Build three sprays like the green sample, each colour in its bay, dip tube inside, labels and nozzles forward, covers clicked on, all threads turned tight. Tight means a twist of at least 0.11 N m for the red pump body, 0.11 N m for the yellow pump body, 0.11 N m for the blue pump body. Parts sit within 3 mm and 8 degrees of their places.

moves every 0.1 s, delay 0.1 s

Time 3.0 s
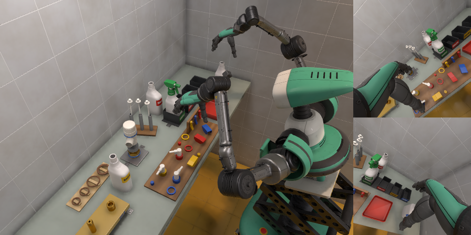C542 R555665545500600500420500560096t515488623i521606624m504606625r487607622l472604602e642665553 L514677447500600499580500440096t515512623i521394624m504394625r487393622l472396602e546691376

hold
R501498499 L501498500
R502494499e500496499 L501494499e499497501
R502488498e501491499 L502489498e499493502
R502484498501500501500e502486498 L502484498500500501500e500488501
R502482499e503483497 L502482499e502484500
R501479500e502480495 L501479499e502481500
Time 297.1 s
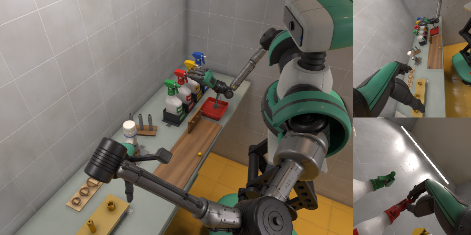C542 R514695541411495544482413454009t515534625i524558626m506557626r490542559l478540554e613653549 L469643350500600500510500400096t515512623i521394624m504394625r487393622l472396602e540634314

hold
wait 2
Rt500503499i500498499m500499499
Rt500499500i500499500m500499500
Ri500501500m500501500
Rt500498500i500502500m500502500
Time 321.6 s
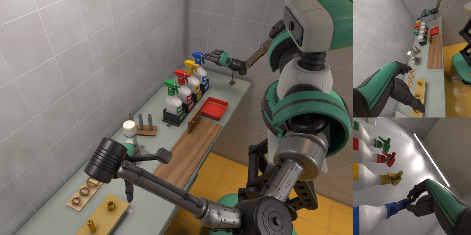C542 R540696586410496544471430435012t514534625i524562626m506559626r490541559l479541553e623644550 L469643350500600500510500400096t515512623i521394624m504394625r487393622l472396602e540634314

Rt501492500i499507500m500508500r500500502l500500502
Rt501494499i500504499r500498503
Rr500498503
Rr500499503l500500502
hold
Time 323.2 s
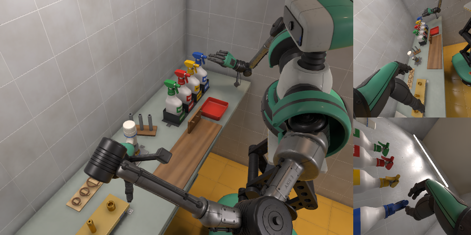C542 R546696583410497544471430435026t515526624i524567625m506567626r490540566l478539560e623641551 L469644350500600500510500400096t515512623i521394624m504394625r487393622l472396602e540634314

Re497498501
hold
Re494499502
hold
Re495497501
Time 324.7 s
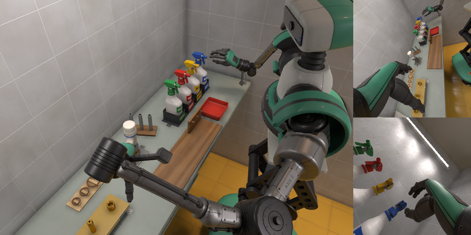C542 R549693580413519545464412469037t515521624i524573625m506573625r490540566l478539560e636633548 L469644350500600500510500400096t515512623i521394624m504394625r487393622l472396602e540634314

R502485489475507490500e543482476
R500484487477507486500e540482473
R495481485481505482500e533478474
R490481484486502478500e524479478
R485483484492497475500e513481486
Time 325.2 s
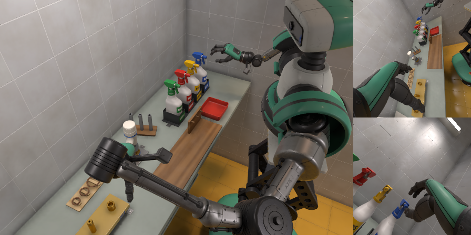C542 R550688574425552541447416510037t515521624i524573625m506573625r490540566l478539560e658624535 L469643350500600500510500400096t515512623i521394624m504394625r487393622l472396602e540634314

R482488487498490475500e500483497
R481492490502485478500e492488505
R483495495504484482500e493507507
R486497498505484485500e500531505
R488498499505483487500e498542506
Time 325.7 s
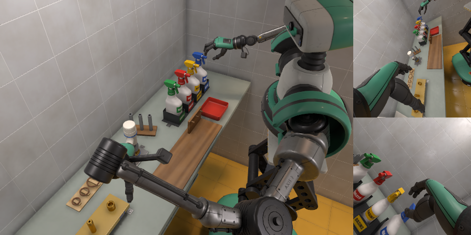C542 R541682567451583527414448503037t515521624i524573625m506573625r490540566l478539560e659618534 L468643350500600500510500400096t515512623i521394624m504394625r487393622l472396602e540634314

R488498498505481488500
R487499498506478488500
R487499499507476488500
R488499500507475488500
R489500500507474489500
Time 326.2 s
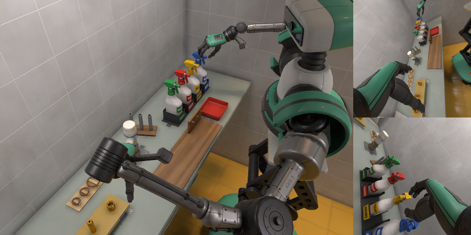C542 R535681566462590521411471465037t515521624i524573625m506573625r490540566l478539560e653632540 L469643350500600500510500400096t515512623i521394624m504394625r487393622l472396602e540634314

R490501500506474490500
R490501500506474491500
R491500501506475492500
R491500501505477493500
R487502501504483495500
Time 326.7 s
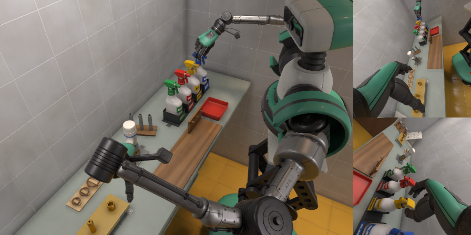C542 R530682566470594516434491425037t515521624i524573625m506573625r490540566l478539560e635631549 L469643350500600500510500400096t515512623i521394624m504394625r487393622l472396602e540634314

R482504502503489497500
R478507503
R478509503
R486507502
hold
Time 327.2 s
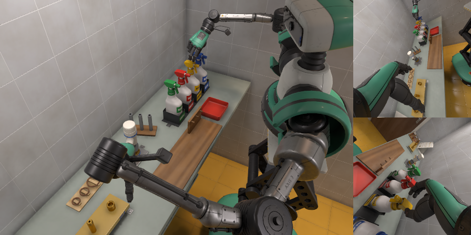C542 R522684567472595514449498414037t515521624i524573625m506573625r490540566l478539560e620630552 L469643350500600500510500400096t515512623i521394624m504394625r487393622l472396602e540634314

hold
hold
hold
R498507501
R495515503
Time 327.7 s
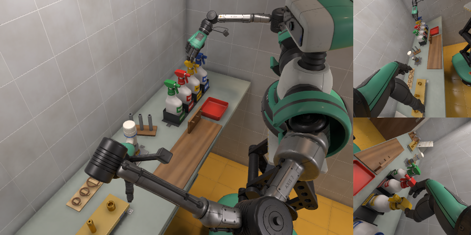C542 R519685568472595515448498414037t515521624i524573625m506573625r490540566l478539560e619630552 L469643350500600500510500400096t515512623i521394624m504394625r487393622l472396602e540634314

R494519503
R495518503t500503500i500498500m500498500
R497514502t500505500i500496500m500496500
R498508502m500496500
Rt500504500i500496500m500496500
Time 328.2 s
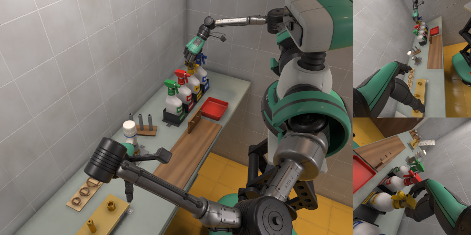C542 R517693569472595514448498414035t515522624i524572625m506572625r490540566l478539560e615631553 L469644350500600500510500400096t515512623i521394624m504394625r487393622l472396602e540634314

R500501500t500503500i500496500m500496500
Rt500503500i500496500m500496500
Rt500499500i499496500m501500500
Rt500505499i499499500m500499500r500500499
Rt501512497i499496499m500496498r500500497l501500498
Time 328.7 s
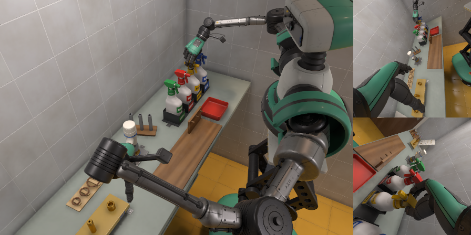C542 R517694569472595515448498415026t515525624i524566625m506567625r490540566l478539560e614631553 L469643350500600500510500400096t515512623i521394624m504394625r487393622l472396602e540634314

Rt502518495i499494498m500493497
Ri499493498r500500497l501500497
Ri499492498m500492498r500500497
Rl500500498
R500499499t501515496r499500497l500500498
R500498499m499492497l500500498
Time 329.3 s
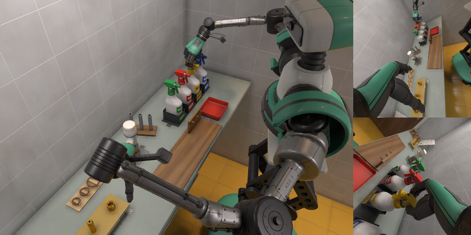C542 R517695569472595515448498415023t515528624i524566625m507566625r491540561l479539556e614631553 L469643350500600500510500400096t515512623i521394624m504394625r487393622l472396602e540634314

R500498500500499500500r500500497l500501498
R499498500500497500500
R498498499501496500500t501516496r500501498l500501498
R499500499501497500500
R500502500
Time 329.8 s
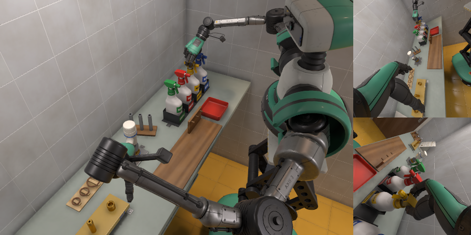C542 R516694569471595514451498413023t515528624i524566625m506566625r490540558l478541553e613631553 L469643350500600500510500400096t515512623i521394624m504394625r487393622l472396602e540634314

Rr500501499l500501499
hold
hold
R500501500t500508498i500496499m500496499
Rt501500500i500499500m500499500l500499500
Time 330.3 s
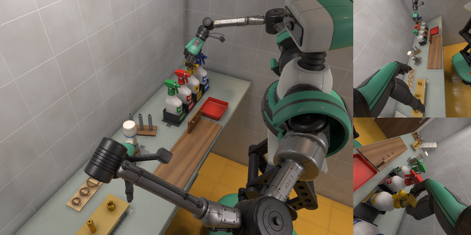C542 R516695569471595514452498412023t515528624i523566625m506566625r490542557l478542552e613631553 L469643350500600500510500400096t515512623i521394624m504394625r487393622l472396602e540634314

Rt500499500i500501500m500501500
R501499499t500499500i500502500m500502500
R504488498t500499500i500503500m500503500
R508475497t500501500i500501500m500500499
R516464495t500495500i500505500m500505500r500499502l501500501
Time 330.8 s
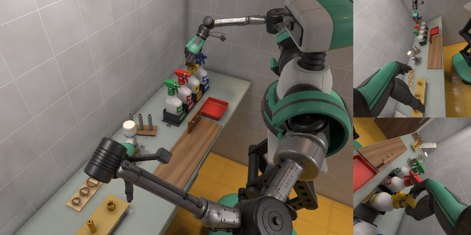C542 R517693569471595514452498412028t515526624i524568625m506568625r490542557l478541552e614631553 L469644350500600500510500400096t515512623i521394624m504394625r487393622l472396602e540634314

R524459492t500494500i500505500m500506500r500498503l501499504
R533462491r500499506l501499503
R538470491499500499500r500500504l501498503e537505492 Le500500501
R535479492r500499503l500499504
R527485493r500500502
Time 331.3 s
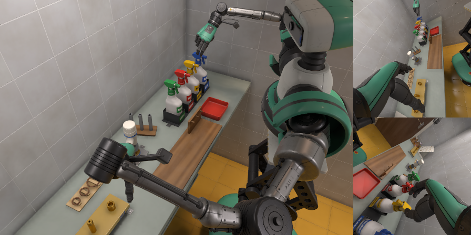C542 R531674565471595514452499412039t515520624i524574625m506574625r490540562l479539555e630630550 L469644350500600500510500400096t515512623i521394624m504394625r487393622l472396602e540634314

R515493496r500500502l500501503
R505497499r500500502l500500502
R500500500
Rr500500502
hold
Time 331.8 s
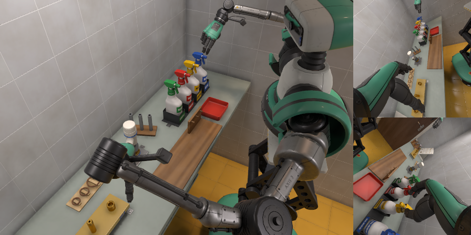C542 R538670563472595514452498412039t515520624i524574625m506574625r491539565l478539560e637632548 L469644350500600500510500400096t515512623i521394624m504394625r487393622l472396602e540634314

hold
hold
hold
hold
hold
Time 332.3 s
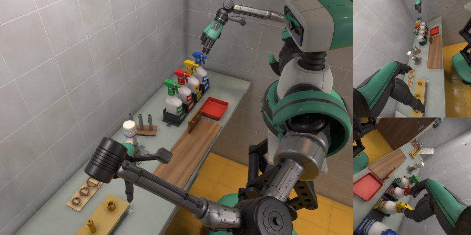C542 R538670563472595514452498412039t515520624i524574625m506574625r490540566l478539560e637632548 L469643350500600500510500400096t515512623i521394624m504394625r487393622l472396602e540634314

hold
hold
hold
hold
hold
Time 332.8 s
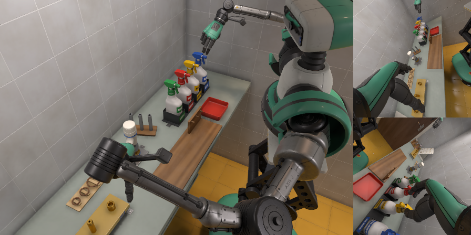C542 R538671563472595514452498412039t515520624i524574625m506574625r490540566l478539560e637632548 L469643350500600500510500400096t515512623i521394624m504394625r487393622l472396602e540634314

done
